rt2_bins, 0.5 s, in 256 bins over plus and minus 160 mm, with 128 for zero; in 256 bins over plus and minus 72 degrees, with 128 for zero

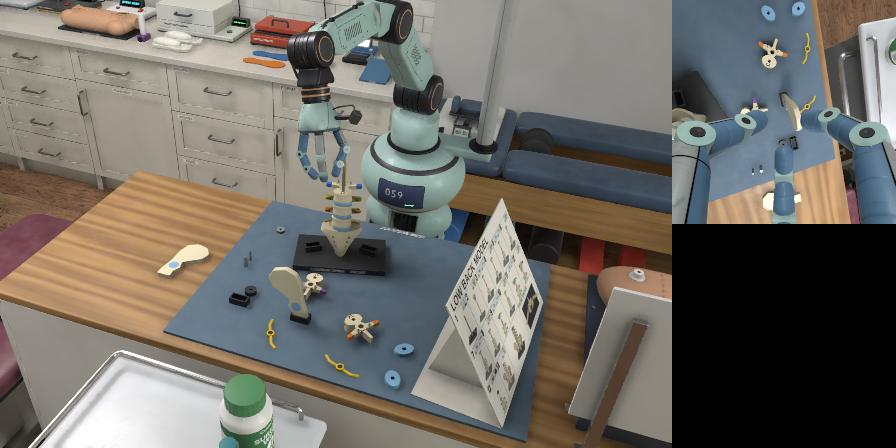R 654 -53 374, 27 23 -94, 74 -67 4, 33, tips 0 -25 147, 22 13 146, -21 12 147. Base. Camera 1755 341 1054, -78 -26 -57, -33 94 3

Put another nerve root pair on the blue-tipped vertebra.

0 175 134 90 159 138 80 194 128 128 128 128 128 128 128 128 128 128 128 128
